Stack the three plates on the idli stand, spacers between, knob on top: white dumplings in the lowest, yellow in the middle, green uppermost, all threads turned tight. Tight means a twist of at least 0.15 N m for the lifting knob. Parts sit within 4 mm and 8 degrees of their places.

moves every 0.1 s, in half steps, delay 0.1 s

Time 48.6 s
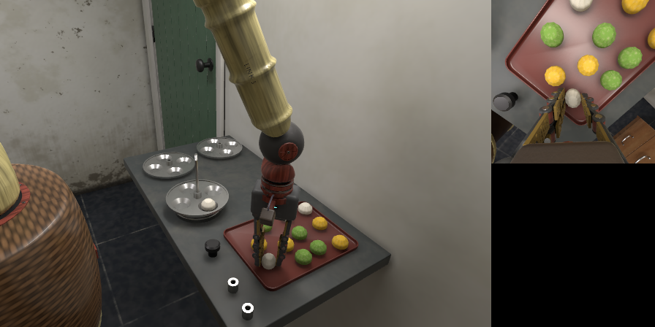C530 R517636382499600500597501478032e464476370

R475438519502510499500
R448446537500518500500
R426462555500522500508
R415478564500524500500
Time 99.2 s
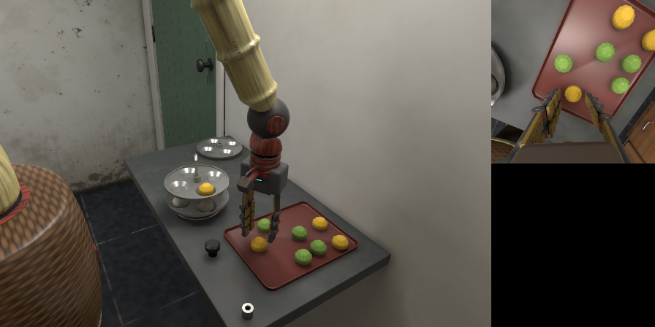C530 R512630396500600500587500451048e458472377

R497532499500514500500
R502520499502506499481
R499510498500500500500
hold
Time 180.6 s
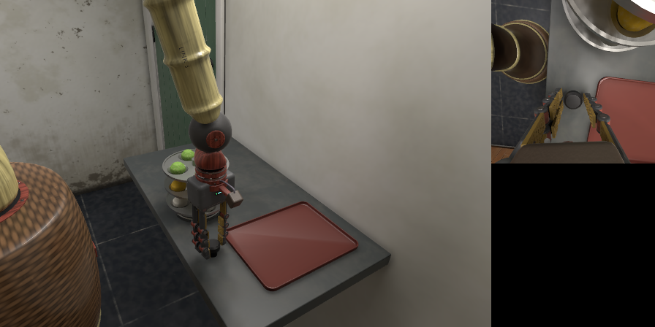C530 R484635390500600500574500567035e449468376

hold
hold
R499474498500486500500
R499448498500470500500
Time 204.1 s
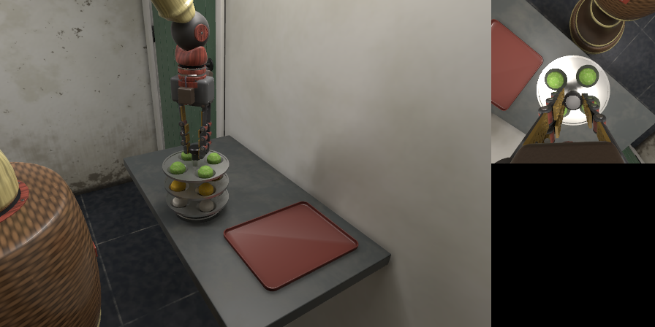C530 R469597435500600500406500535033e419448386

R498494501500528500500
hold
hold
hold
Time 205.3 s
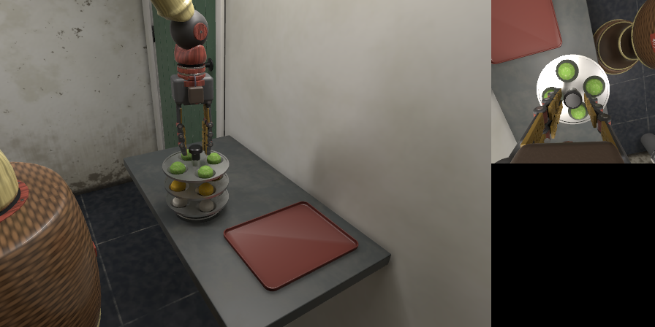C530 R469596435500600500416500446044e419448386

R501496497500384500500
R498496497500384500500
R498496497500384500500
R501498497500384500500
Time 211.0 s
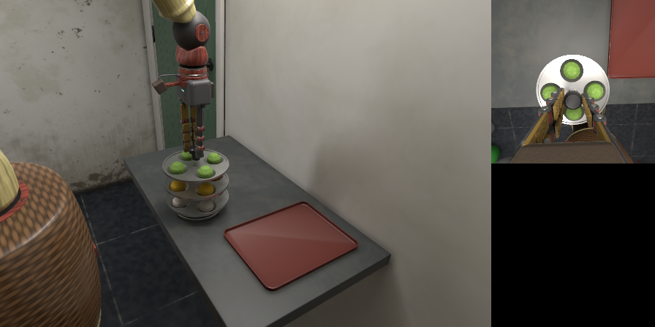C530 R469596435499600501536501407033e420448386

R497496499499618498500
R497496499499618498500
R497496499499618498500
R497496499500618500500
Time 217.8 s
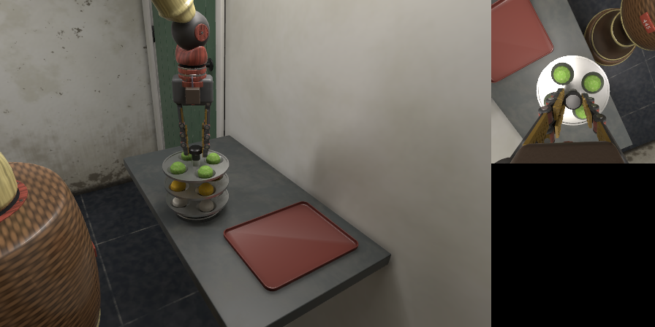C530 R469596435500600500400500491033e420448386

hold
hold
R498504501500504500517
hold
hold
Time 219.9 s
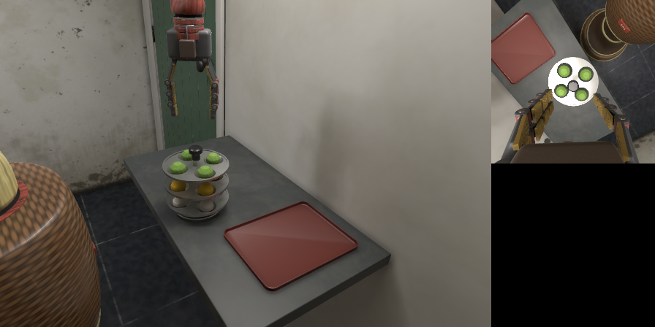C530 R469570435500600500400500498080e408439375

hold
hold
hold
R501496497
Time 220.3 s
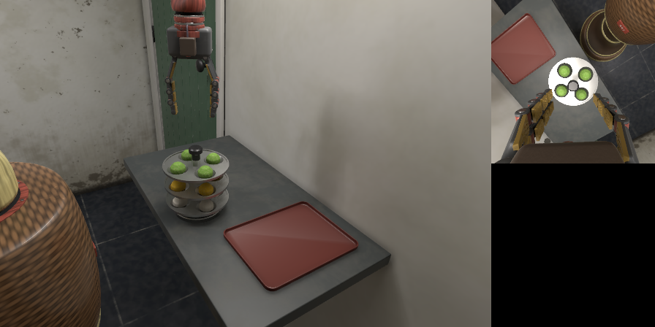C530 R469570435500600500400500498081e408439375

hold
hold
hold
hold
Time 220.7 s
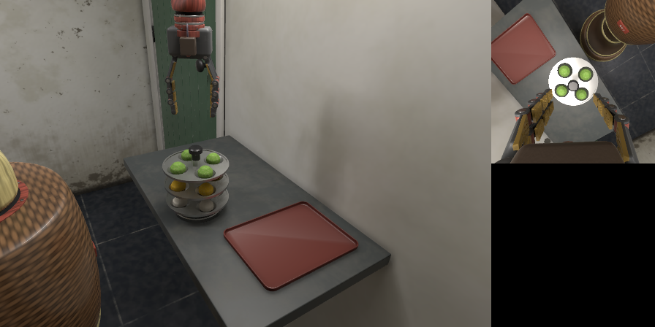C530 R469570435500600500400500498080e408439375

done
